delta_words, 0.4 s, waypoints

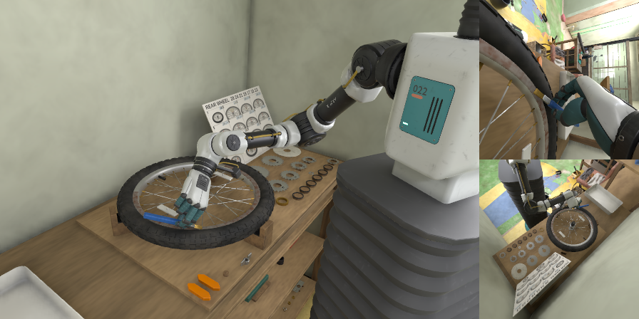R -133 562 735, -57 80 -15, 25 -1 -97, 8, tips 16 33 124, 24 56 126, 6 57 125, -10 43 56, -22 42 51. Base. Camera 1477, 2 45 89, 100 -4 0

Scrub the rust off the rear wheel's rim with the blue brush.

R left 62 away 17 cw 19 close 8t503523491i497487495m499490495r500500500l501499501 B500500500
